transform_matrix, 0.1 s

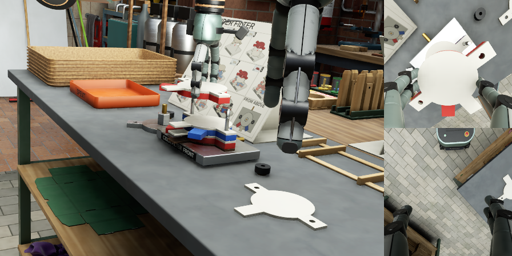R 600 -108 230, 0 0 -100, 0 100 0, 126, tips 0 -75 146, 12 74 147, -12 74 147. L 461 457 139, 0 0 -100, -10 -100 0, 95, tips 0 57 146, 12 -55 147, -12 -55 147. Base. Camera 572 -516 317, -12 96 -27, 99 15 9
right matrix: -1.000 0.000 -0.003 0.600 0.000 1.000 -0.002 -0.108 0.003 -0.002 -1.000 0.230; gripper: 0.126; thumb: 0.000 -0.075 0.146; index: 0.012 0.074 0.147; middle: -0.012 0.074 0.147
left matrix: 0.995 -0.097 0.001 0.461 -0.097 -0.995 -0.002 0.457 0.001 0.002 -1.000 0.139; gripper: 0.095; thumb: 0.000 0.057 0.146; index: 0.012 -0.055 0.147; middle: -0.012 -0.055 0.147
base: 0.000 0.000 0.000

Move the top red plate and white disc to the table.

right matrix: -1.000 0.000 -0.003 0.599 0.000 1.000 -0.001 -0.108 0.003 -0.001 -1.000 0.230
left matrix: 0.983 -0.183 -0.001 0.415 -0.183 -0.983 -0.002 0.436 -0.001 0.002 -1.000 0.131; gripper: 0.080; thumb: 0.000 0.013 0.140; index: 0.012 -0.019 0.144; middle: -0.012 -0.021 0.144
